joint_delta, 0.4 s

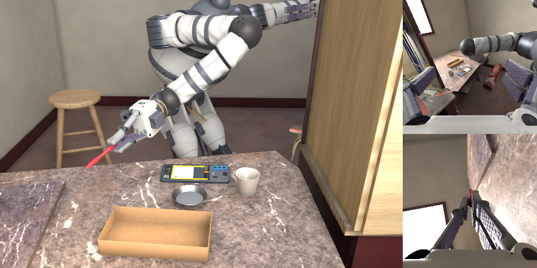R joints 127 -12 -42 136 43 59 -31, 298 -567 89, 30 -94 -15, 8 18 -98, 6. L joints 141 73 78 120 0 -48 93, 348 88 327, -5 -100 -7, -99 6 -16, 120. Torso joints 345. Camera 972 -960 461, -65 64 -42, 70 71 1

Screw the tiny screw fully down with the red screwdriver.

R712485481432477175293501 L502500500500499500502500
